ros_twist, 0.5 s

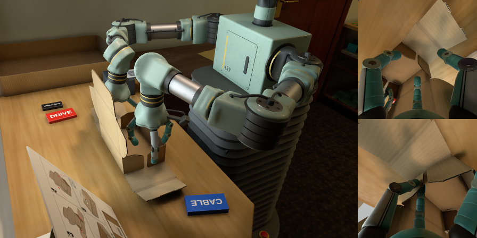R 524 -99 889, 14 0 -99, -34 94 -4, 69, tips 0 -3 145, 98 58 126, 0 10 142. L 491 142 943, -2 -4 -100, 28 96 -5, 83, tips 0 55 147, 40 -23 146, -41 -23 146. Base. Camera 773 750 1482, -43 -71 -55, -88 48 6

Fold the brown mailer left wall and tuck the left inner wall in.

right_twist: {linear: {x: 0.000, y: 0.001, z: 0.000}, angular: {x: 0.00, y: 0.00, z: 0.00}}
right_gripper: {position: 0.073}
right_thumb: {thumb_x: 0.000, thumb_y: 0.000, thumb_z: 0.000}
right_index: {index_x: 0.000, index_y: 0.000, index_z: 0.000}
right_middle: {middle_x: 0.000, middle_y: 0.000, middle_z: 0.000}
left_twist: {linear: {x: 0.010, y: 0.090, z: -0.002}, angular: {x: -0.08, y: 0.00, z: 0.25}}
left_gripper: {position: 0.048}
left_thumb: {thumb_x: 0.000, thumb_y: -0.034, thumb_z: -0.023}
left_index: {index_x: -0.019, index_y: 0.011, index_z: -0.022}
left_middle: {middle_x: 0.021, middle_y: 0.011, middle_z: -0.025}
cmd_vel: {linear: {x: 0.000, y: 0.000}, angular: {z: 0.000}}
